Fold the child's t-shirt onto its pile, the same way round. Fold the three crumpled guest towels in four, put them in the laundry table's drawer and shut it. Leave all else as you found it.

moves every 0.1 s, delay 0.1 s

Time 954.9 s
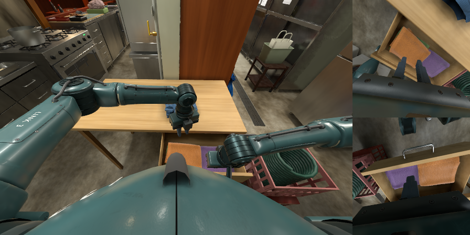C549 R544631290500599515400500500000e617556284 L507619324500600498591501542026e434554309 E500549

R513505488497500500500 L470491498501484500500
R514506488497500499500 L469492497501483501506e470491494
R515508488 L469493497501483501500
R515511489500500500500 L468494497501483500507
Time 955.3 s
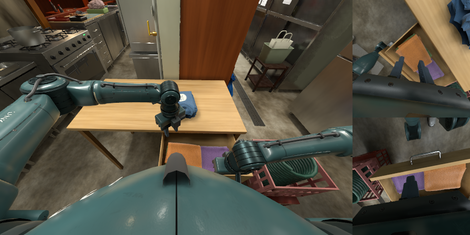C549 R551634285500599511400500500000e622557278 L493615322500600500577500564037e421551306 E500549

R515514490 L468495497501483500500
R515516491501500500500 L468495497501483500507
R514518492502500500500e508502486 L468495497501482499500
R512519494502500500500e504503490 L469495497501482499506
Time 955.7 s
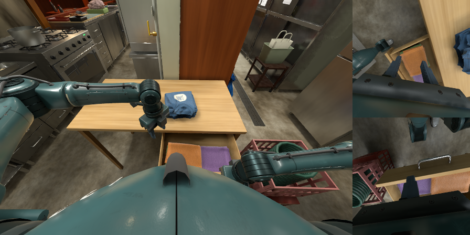C549 R557641280500599513400500499000e626558270 L479613321501600503556497582051e407550300 E500549

R508519497503500500500e502506493 L469495497502483500500
R505519499504500500500e500508497 L470496497502484500506
R503518500505500500500 L471497496501484499500
R501517502505500500500 L473497497501485499506
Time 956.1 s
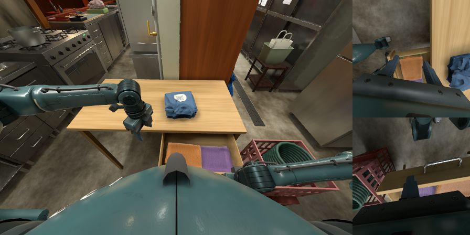C549 R560649280500598519400500499000e627561268 L465611319501600505533495594064e395549291 E500549

R501518503505500500500 L474498497501486500500
R501518504505500500500 L475499497501486500504
R501516504505500500500 L478499497501487500500
R501515505505500500500 L480499497501488500503
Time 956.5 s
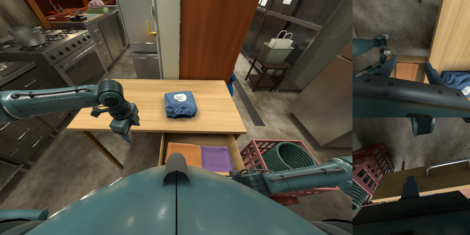C549 R560657281500597526400501499000e625566268 L455610318500600507513493599074e387548283 E500549

R501514505504500500500 L482499498501490500500
R500512505503500501500 L485500499501492500500
R500507503502500500500 L491500499500495500500
R500502501501500500500
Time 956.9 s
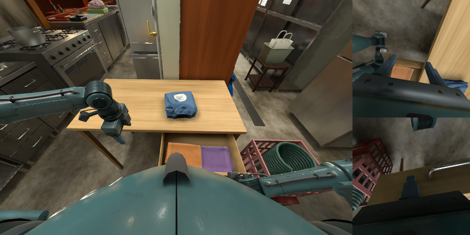C549 R561662283500595531400500499000e624569268 L448610317499600509500491600077e382548278 E500549

hold
L500500500500500500500
R500500500
R500501503502500500500
R500501507503500500500
